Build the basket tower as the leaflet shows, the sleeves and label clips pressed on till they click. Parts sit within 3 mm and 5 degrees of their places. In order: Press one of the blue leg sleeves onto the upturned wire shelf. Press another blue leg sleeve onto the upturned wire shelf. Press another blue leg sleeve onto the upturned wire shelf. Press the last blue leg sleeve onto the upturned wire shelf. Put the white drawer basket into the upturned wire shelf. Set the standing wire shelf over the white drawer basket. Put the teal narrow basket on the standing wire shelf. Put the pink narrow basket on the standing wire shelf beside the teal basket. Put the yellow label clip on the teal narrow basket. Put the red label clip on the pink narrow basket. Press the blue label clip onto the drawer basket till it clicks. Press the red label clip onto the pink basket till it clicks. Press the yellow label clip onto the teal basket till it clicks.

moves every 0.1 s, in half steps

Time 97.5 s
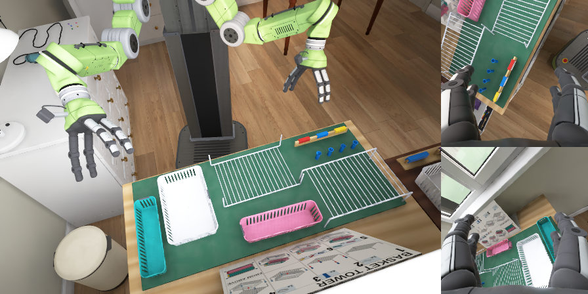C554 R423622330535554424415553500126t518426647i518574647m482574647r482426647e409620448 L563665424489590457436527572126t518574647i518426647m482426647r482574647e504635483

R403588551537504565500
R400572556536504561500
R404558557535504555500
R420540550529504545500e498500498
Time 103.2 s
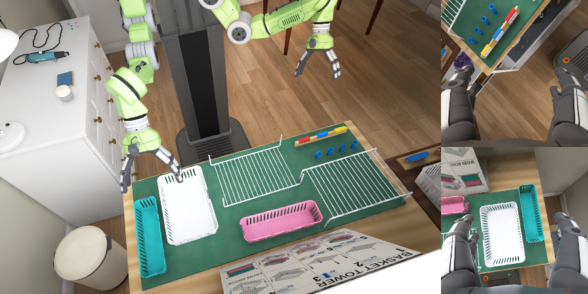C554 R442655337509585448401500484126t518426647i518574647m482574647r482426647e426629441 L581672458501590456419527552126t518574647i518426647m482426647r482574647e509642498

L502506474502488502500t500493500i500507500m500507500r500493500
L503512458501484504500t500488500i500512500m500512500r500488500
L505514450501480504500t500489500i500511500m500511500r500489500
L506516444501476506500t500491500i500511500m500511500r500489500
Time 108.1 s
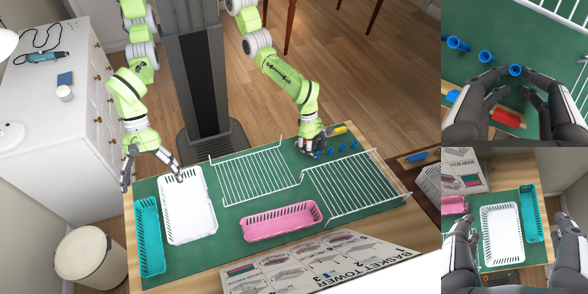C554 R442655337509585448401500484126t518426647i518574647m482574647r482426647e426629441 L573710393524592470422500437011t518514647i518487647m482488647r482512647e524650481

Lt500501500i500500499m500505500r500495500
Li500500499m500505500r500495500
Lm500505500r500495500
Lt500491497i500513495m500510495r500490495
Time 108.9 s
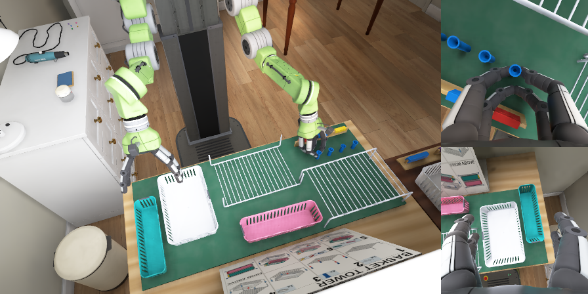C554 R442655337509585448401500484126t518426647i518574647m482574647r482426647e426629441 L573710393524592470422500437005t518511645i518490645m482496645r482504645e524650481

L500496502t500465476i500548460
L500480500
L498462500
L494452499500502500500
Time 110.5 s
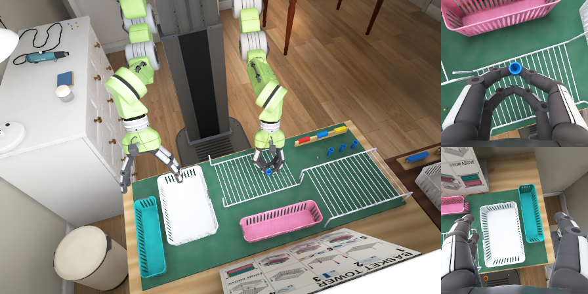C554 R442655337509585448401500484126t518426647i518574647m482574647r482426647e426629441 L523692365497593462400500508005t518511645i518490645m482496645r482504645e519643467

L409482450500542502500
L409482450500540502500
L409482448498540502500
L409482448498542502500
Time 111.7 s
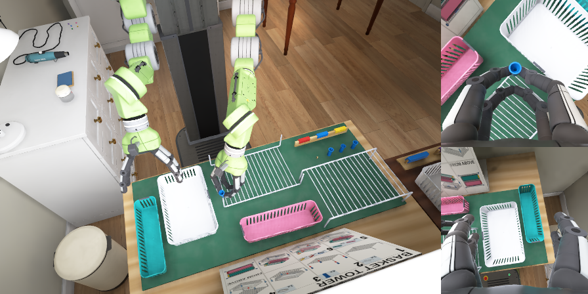C554 R442655337509585448401500484126t518426647i518574647m482574647r482426647e425629441 L490690347479592468417500555005t518511645i518490645m482496645r482504645e511633444

hold
L500502502
L501508504
L501514506
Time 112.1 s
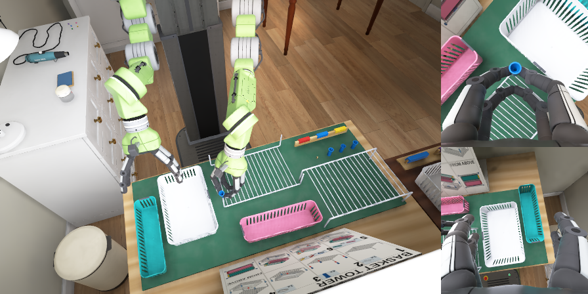C554 R442655337509585448401500484126t518426647i518574647m482574647r482426647e426629441 L490692347479592468417500555005t518511645i518490645m482496645r482504645e511633444

L501518504
L501520504
L502522502
L503530507
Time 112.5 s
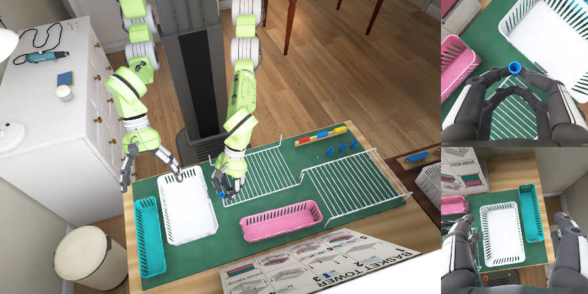C554 R442655337509585448401500484126t518426647i518574647m482574647r482426647e426629441 L490694346478592467417500555005t519511645i518489645m482496645r482504645e511634444

L504538509
L503546513
L503554515
L503556515
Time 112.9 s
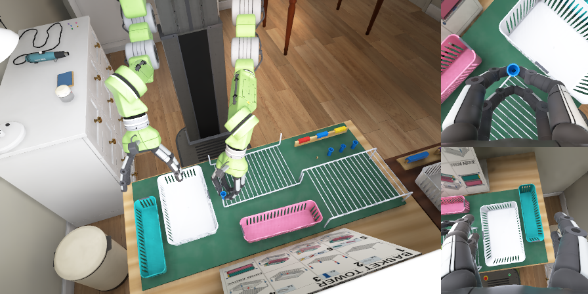C554 R442654338509585448401500484126t518426647i518574647m482574647r482426647e426629441 L491696347478591465416501555005t519509643i518488645m482496645r482504645e511635445

L501556515
hold
hold
hold
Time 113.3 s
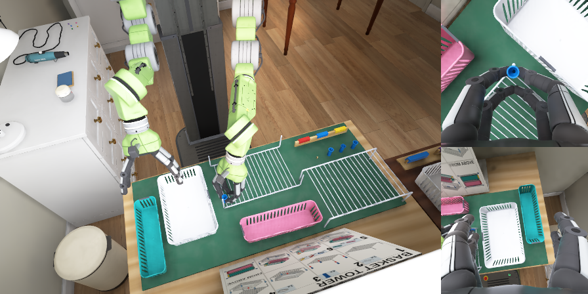C554 R442655336509585448401500484126t518426647i518574647m482574647r482426647e426629441 L490702348479592468417500555005t518510644i518488646m482496645r482504645e511636445

L500500508
L503506507
L503508503
hold
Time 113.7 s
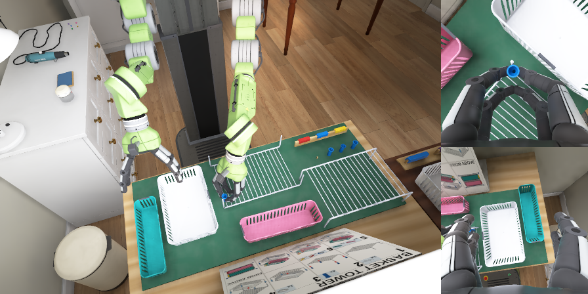C554 R442655337509585448401500484126t518426647i518574647m482574647r482426647e426629441 L491703349479592468417500555005t518510644i518488646m482496645r482504645e511637445

hold
hold
hold
hold
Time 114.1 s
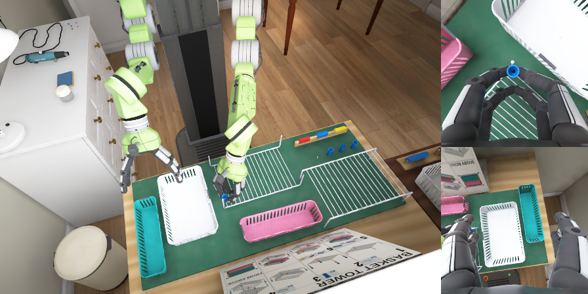C554 R442655337509585448401500484126t518426647i518574647m482574647r482426647e426629441 L491703349479592468417500555005t518510644i518488646m482496645r482504645e511637445

hold
L502498502
hold
hold
hold
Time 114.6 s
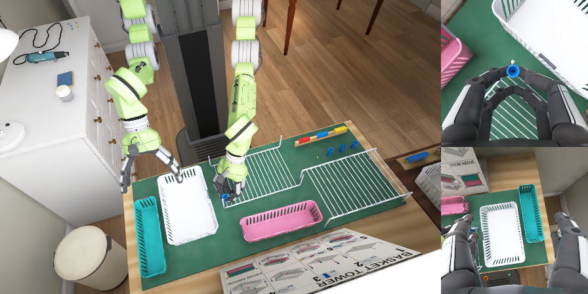C554 R442655337509585448401500484126t518426647i518574647m482574647r482426647e426629441 L491703349479592468417500555005t518510644i518488646m482496645r482504645e511637445

L501504506
L501510506
hold
hold
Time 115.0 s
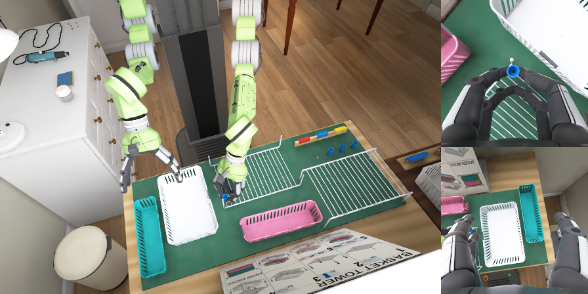C554 R442655337509585448401500484126t518426647i518574647m482574647r482426647e426629441 L491705349479592468417500555005t518510644i518488646m482496645r482504645e511637446

hold
L501504504
L501508506
L501508504
hold
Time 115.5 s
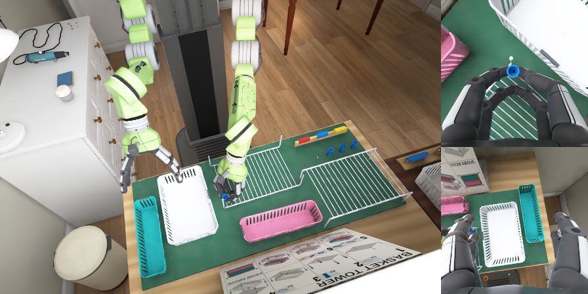C554 R442655337509585448401500484126t518426647i518574647m482574647r482426647e426629441 L491706350479592468417500555005t518510644i518488646m482496645r482504645e511638446

Lt500467478i499550458
hold
hold
L501504504i499549458
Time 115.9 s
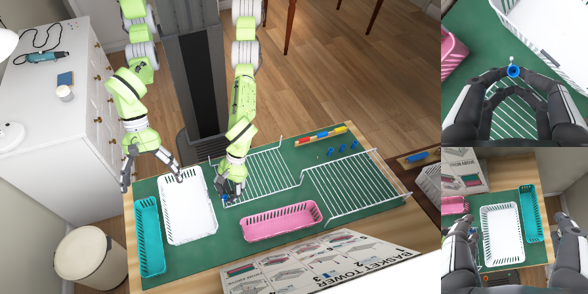C554 R442655337509585448401500484126t518426647i518574647m482574647r482426647e426629441 L491706349479592468417500555005t518510644i518488646m482496645r482504645e511638446

L501508506i499549458
L501508506i499549458
Li499549458
Li499549458
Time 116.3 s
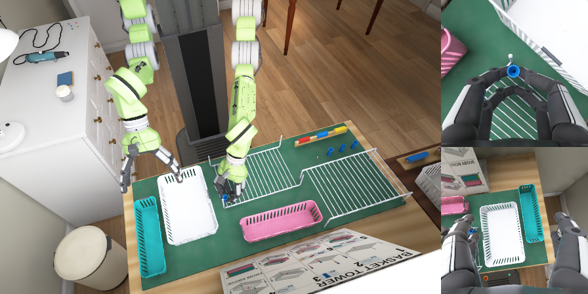C554 R442655337509585448401500484126t518426647i518574647m482574647r482426647e426629441 L491708350479592468417500555005t518510644i518488646m482496645r482504645e511638446

Li499549458
Li499549458
L501504504i499549458
L501508504i499549458
L501508504i499549458
Li499549458
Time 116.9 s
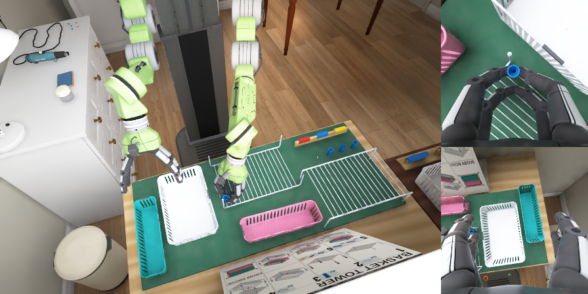C554 R442655337509585448401500484126t518426647i518574647m482574647r482426647e426629441 L491709350479592468417500555005t518510644i518488646m482496645r482504645e511639447

Li498549458
Li498549458
L500494502i498549458
L500476502i498549458
L500458502i498549458
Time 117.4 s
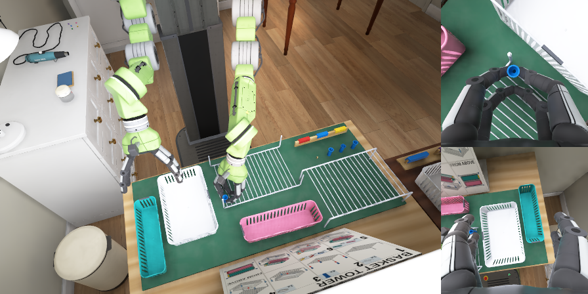C554 R442655337509585448401500484126t518426647i518574647m482574647r482426647e426629441 L491707350479592468417500555005t518510644i518488646m482496645r482504645e511638447

L502448502i498549458
L502446502i498549458
L502446502i498549458
L500448500i498549458
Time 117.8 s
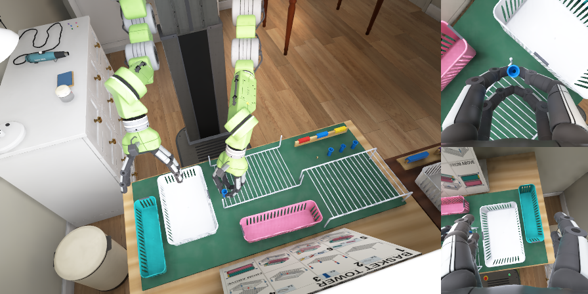C554 R442655337509585448401500484126t518426647i518574647m482574647r482426647e426629441 L491697351479592468417500555005t518510644i518488646m482496645r482504645e511636448

L497458493497500497500i498549458
L494470489493500494500i498549458
L492486482489500494500i498549458
L492496478487500493500i498549458
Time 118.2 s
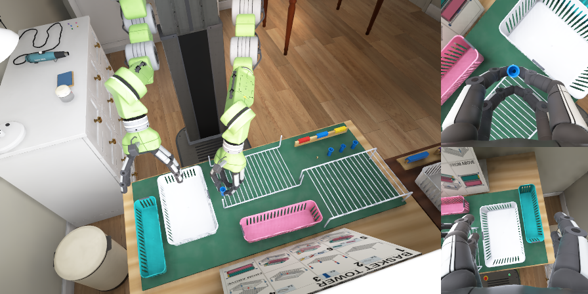C554 R442655337509585448401500484126t518426647i518574647m482574647r482426647e426629441 L490690348482591464417505555005t518510644i518488646m482496645r482504645e510635447

L495502487491500494500i498549458
Li498549458
Li498549458
L502498502i498549458
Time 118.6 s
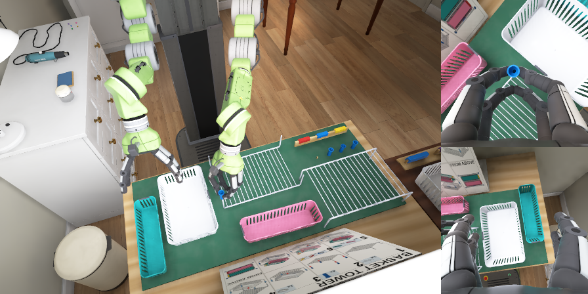C554 R442655337509585448401500484126t518426647i518574647m482574647r482426647e426629441 L489691346484590460417509555005t518510644i518488646m482496645r482504645e509635447

Li498549458
L502504500i498549458
L502512500498502500500i498549458
L502518500i498549458
L502520502i498549458
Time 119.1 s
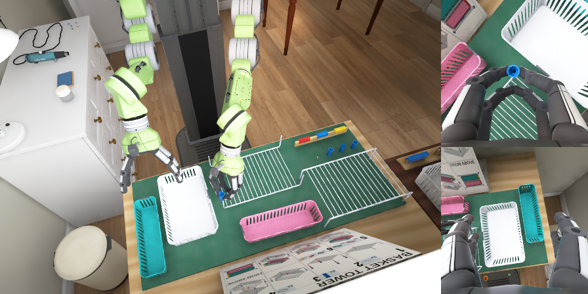C554 R442655337509585448401500484126t518426647i518574647m482574647r482426647e426629441 L489693345484590460417510555005t518510644i518488646m482496645r482504645e509636447

L500520502i498549458
L499522504i498549458
L501522506i498549458
L503522507i497549458
